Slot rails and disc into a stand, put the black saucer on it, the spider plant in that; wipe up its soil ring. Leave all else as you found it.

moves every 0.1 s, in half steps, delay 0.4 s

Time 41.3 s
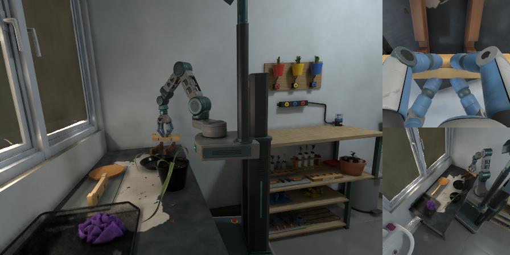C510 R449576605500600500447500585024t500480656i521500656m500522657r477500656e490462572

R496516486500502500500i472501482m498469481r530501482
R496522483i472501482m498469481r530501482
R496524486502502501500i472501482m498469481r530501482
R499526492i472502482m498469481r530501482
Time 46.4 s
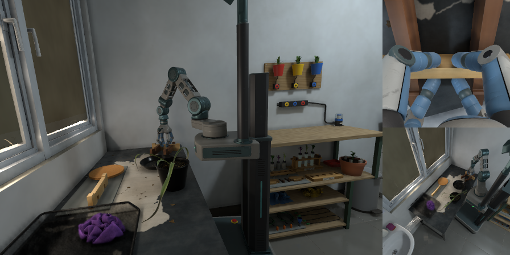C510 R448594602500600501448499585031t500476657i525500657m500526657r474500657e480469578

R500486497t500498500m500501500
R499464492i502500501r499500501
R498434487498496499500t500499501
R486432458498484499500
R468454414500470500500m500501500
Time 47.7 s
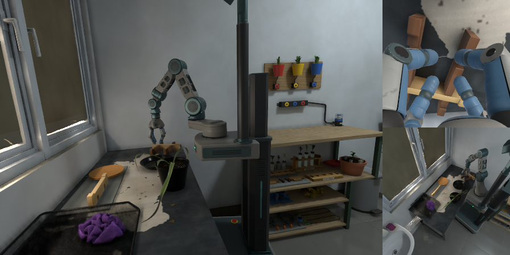C510 R436580569500600500419499559040t500471658i529500658m500530657r471500657e480460554

R454500373500454500500e465512443
R454500373498456499500
R455500371497456500500
R454500370499456502500
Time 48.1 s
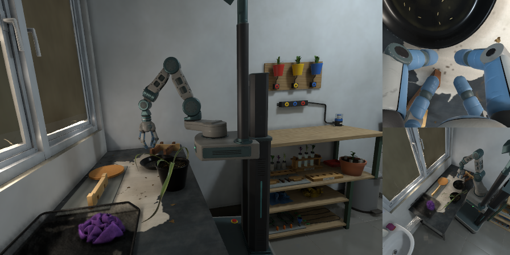C510 R427580542500600501405500530040t500471658i529500658m500530657r471500657e473460540

R454500373500456500500
R454498376500456500500
R453498374499454502500
R454498373499454502500
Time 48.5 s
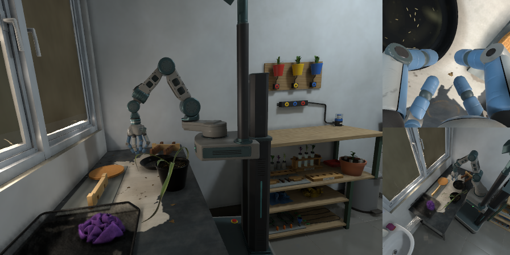C510 R417580515500600500400500497040t500471658i529500658m500530657r471500657e464464527

R455498371499456502500
R454498373500456500500
R454498373500456500500
R454498373499456502500
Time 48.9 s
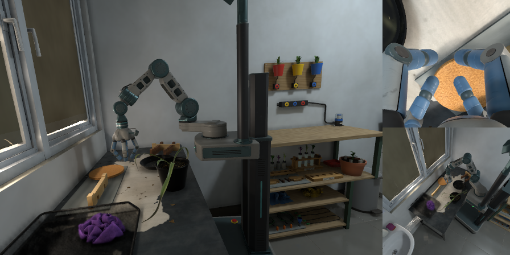C510 R407579489500600500406500465040t500471658i529500658m500530657r471500657e456469511

R458498381499460502500
R463498396499464502500
R472498423499472502500
R481498449499482502500
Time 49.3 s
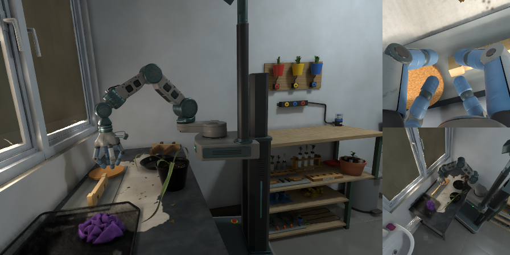C510 R398579462501600501423501437040t500471658i529500658m500530657r471500657e448478493

R490498475499492502500
R495500490
hold
hold
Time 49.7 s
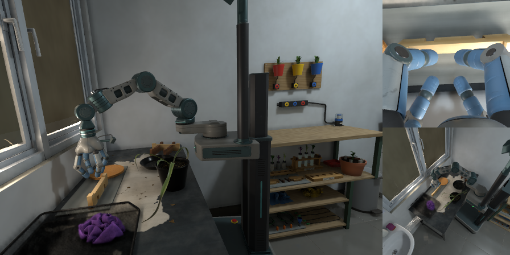C510 R391579442501600500440501420040t500471658i529500658m500530657r471500657e444487481

R502500501t500499500i501500500r499500500
R506506502t500496500i504500500m500503500r496500500
R513516503
R523532504m500503500
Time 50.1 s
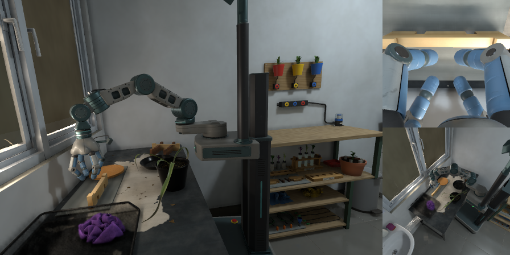C510 R390579440500600500442500419040t500471658i529500658m500530657r471500657e444488480

R532544506r499500500
R524548505
R513544503
R506536500
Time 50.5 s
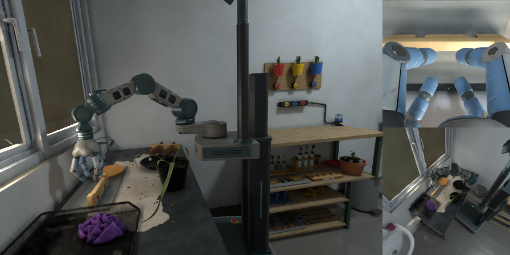C510 R392582440500600500441500419046t500467658i533500658m500532657r467500658e445487480

R503526500
R502514501
hold
R500500500
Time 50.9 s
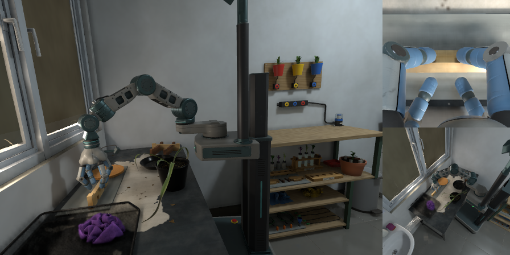C510 R396591441500600500441500419047t500467658i533500658m500533657r467500658e445489479

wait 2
Rt500506500i494500500m500496500r505500500
hold
Rt500506500i494500500m500496500r505500500
Rt500506500i494500500m500496500r505500500
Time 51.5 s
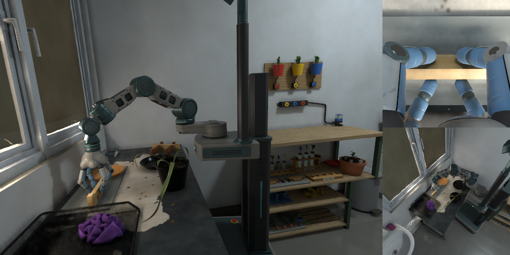C510 R396593441500600500441500419047t500467658i533500658m500533657r467500658e444490479

Rt500506500i494500500m500496500r505500500
Rt500506500i494500500m500496500r505500500
Rt500501500i494500500m500496501r501500500
Rt500502499i498500499m500499500r502500499
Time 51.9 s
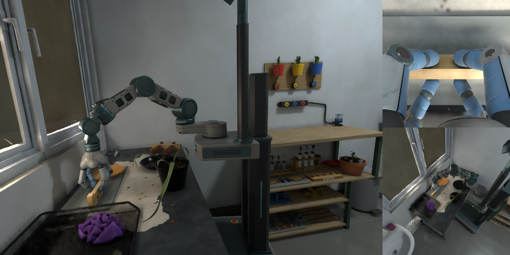C510 R396593441500600500441500419036t500474658i527500658m500529657r472500658e444490479

Rt500510496i487500494m500488495r514500494
Rt500518491i475500486m500476487r526500487
Rt500523487i467500479m500468481r534500480
Rt500521488i469500481
R500492500
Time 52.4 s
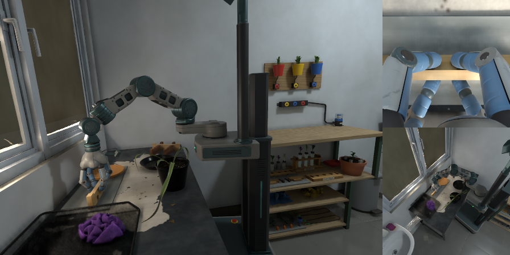C510 R396593441500600500441500419030t500477658i523500658m500526658r474500658e444490479

R500480500i471500482
R500458500r531500481
R500432500e515472516
R507420519500508500500e522458532
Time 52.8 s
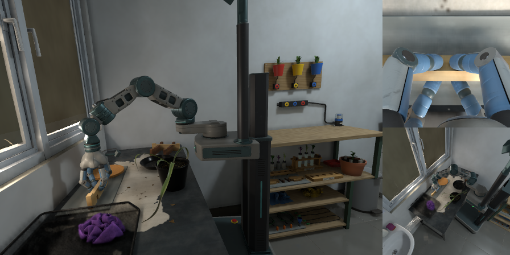C510 R396593441500600500441500419024t500480657i520500657m500524657r477500657e444490479

R518428555500522500500
R529452592500534500500
R538480612500544500500
R541498623501550498500
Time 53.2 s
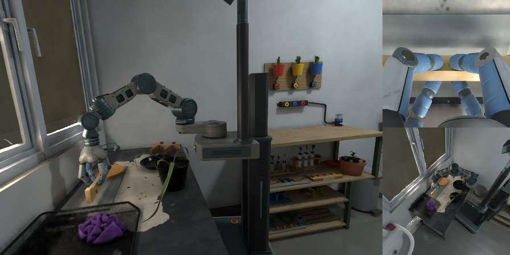C510 R396585441500600500441500419024t500480657i520500657m500524657r477500657e446486481

R543502625500550497500
R542502626498550499500
R542500626500550500500
R543500625501550498500
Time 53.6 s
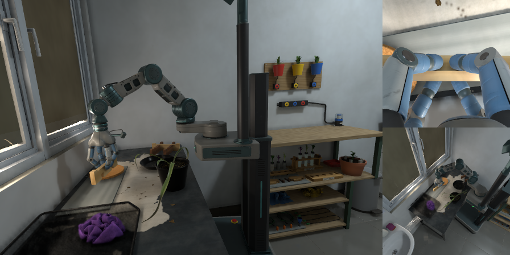C510 R401575457499600500425499434024t500480657i520500657m500524657r477500657e453474494

R543500625501550498500
R543500625501550498500
R542498626500550497500m499470481
R542498626500550497500m499470481
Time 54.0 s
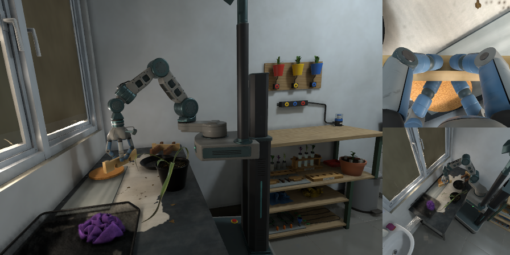C510 R411575487499600500405499470024t500480657i520500657m500524657r477500657e463464515

R542500626501550498500m499470482e542490571
R541500623500550500500m499470482
R543498625500550500500m499470482
R543498625501550498500m499470482
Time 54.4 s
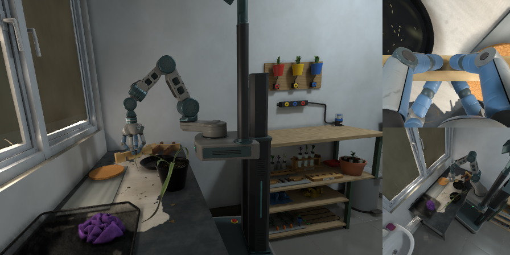C510 R419575510499600500400499502024t500480657i520500657m500524657r477500657e469461527

R541500623501550498500m498470482
R541504623501550498500m498470482
R540506625500550500500t500519489m498470482
R539508616500546500500m498470482
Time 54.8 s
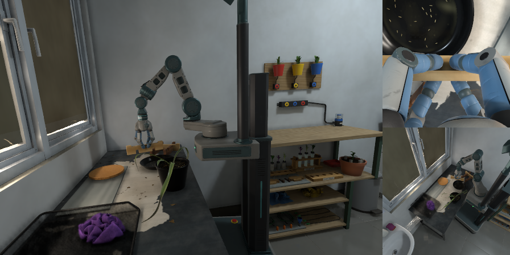C510 R428575536500600499407500538024t500480657i520500657m500523656r477500657e479458541

R534508601501540498500m498470481
R527506576503532500500m498470482
R516502548502522501500m498470482
R509502526m498470482
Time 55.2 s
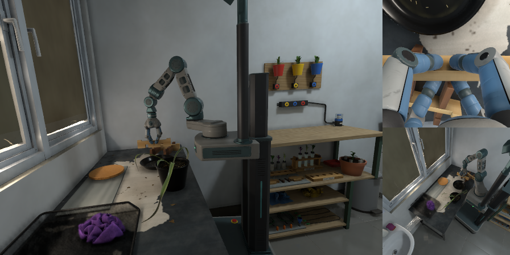C510 R438576566500600499430500572024t500480657i520500657m500523656r477500657e486458555

R504500511501504498500m498470482
Rm498470482
Rm498470482
Rm498470482
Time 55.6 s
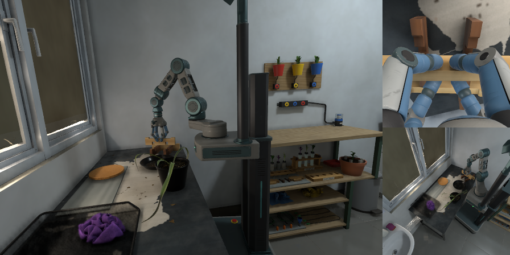C510 R443578579500600500446500584024t500480657i520500657m500523656r477500657e487459559

R498502499m498470481
R498508493m498470481
R498516487502498501500m498470481r532501481
R497522485t499519490m498470481
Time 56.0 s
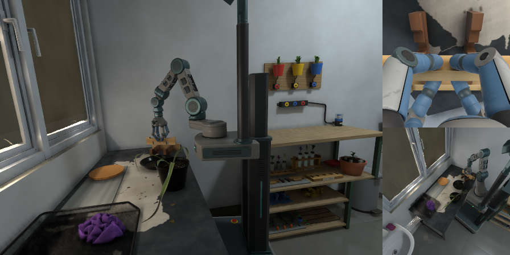C510 R443578581500600500448500585024t500480657i520500657m500523656r477500657e487459560

R499524486m498470481
R499526492m497470481
R500528497m497470481
R500528500m497470481
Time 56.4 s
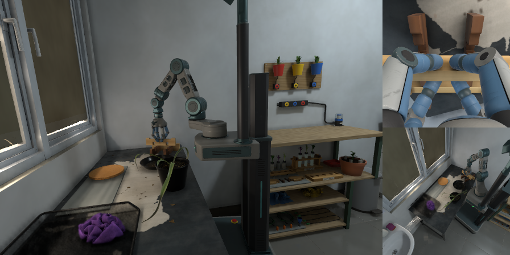C510 R443580580500600501447500585024t500480657i520500657m500523656r477500657e486460560

R500526500t499519490m497470481
R500520500t499519490m497470481
R500514500t499519490m497470481
R500512500t499519490m497470481
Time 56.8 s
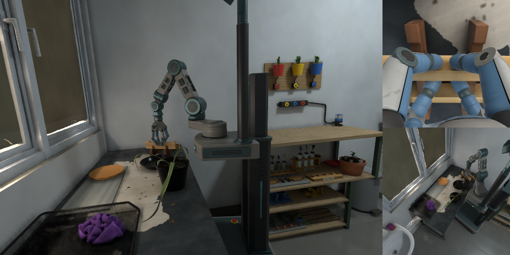C510 R443585578500600501447499585024t500480657i520500657m500523656r477500657e481461561

R500512500t499519490m497470481
R500512500t499519490m497470481
R500512500t499519490m497470481
R500514500t499519490m497470481
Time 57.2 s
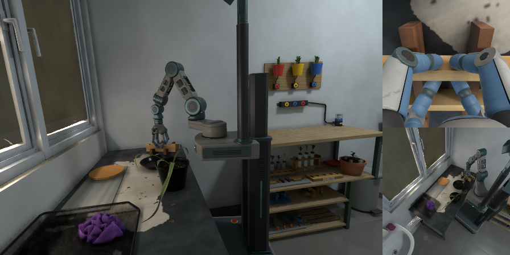C510 R443590578500600501447499585024t500480657i520500657m500523656r477500657e477464562

R500512500t499519490m497469481
R500510500t499519490m497469481
R501510498t499519490m497469481
R500510500t499519490m497469481
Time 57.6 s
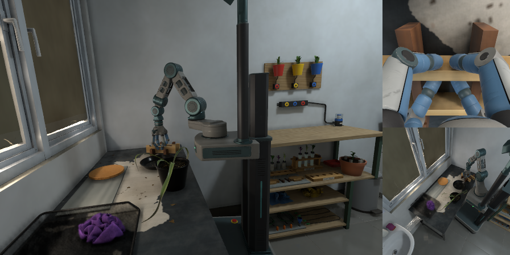C510 R443593578500600501447499585024t500480657i520500657m500523656r477500657e475465563

R500506500t499519490m497469481
Rt499519490m497469481
Rt499519490m497469481
Rt499519490m497469481
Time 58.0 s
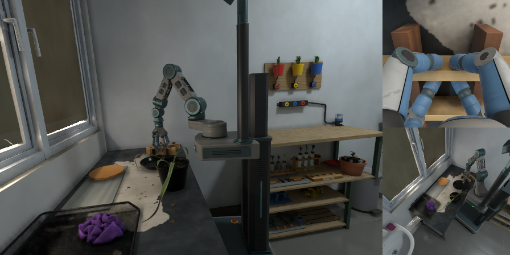C510 R443596578500600501447499585024t500480657i520500657m500523656r477500657e473466564

Rt499519490m497469481
Rm497469481
R500500500m497469481
Ri472501483m497469481
Rm497469481
R500500500m497469481
Rm497469481
Rm497469481
Rm497469481
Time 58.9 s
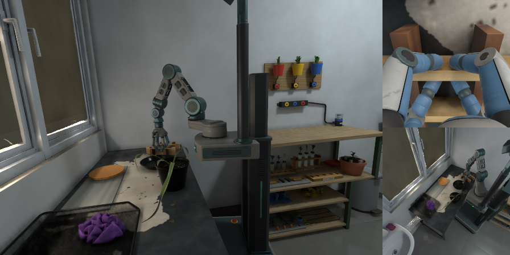C510 R443596578500600501447499585024t500480657i520500657m500523656r477500657e473466564

Rm497469481
Rt499513494i479500489m497477488r523500488
Rt500504498i494500497m499493497r507500497
Rt500499500i501500500m500501500r499500500
Rt500497500i503500500m500503500r497500500
Rt500494500i506500500m500505500r495500500
Rt500492500i508500500m500507500r494500500
Rt500492500i508500500m500507500r494500500
Rt500497500i504500500m500502500r498500500
R500498500i501500500m500498500r501500500
R500488500
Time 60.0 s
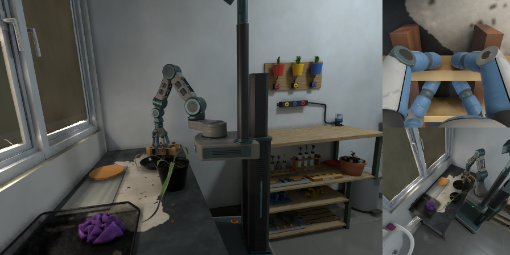C510 R443596578500600501447499585034t500475657i525500657m500528657r472500657e473466564

R498474499
R497446495500496500500
R489428482500486500500
R464440450500464500500
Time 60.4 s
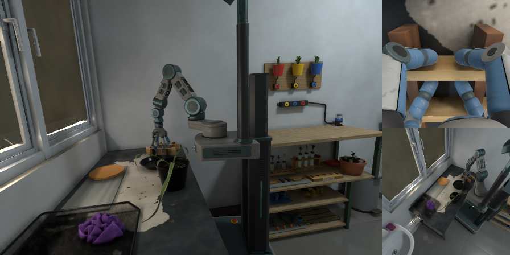C510 R443595578500600501447499585042t500470657i530500657m500531657r470500657e474466564

R439466421498442499500
R425484406500432497500
R427490405500430500500
R429494404500430500500
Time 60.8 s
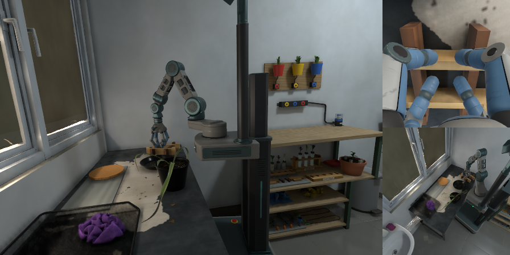C510 R442585576499600501443499582040t500470657i530500657m500529657r470500657e480461560

R428496406500430500500
R427498405500430500500
R427498405500430500500
R428498406500430500500
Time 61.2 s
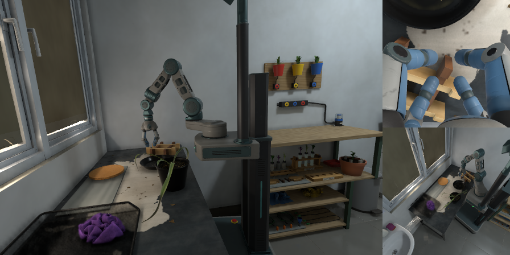C510 R426580556500600501410499543040t500470657i530500657m500529657r471500657e473462548

R428496406499430502500
R428494406499430502500
R428494406500430500500
R428494406500430500500
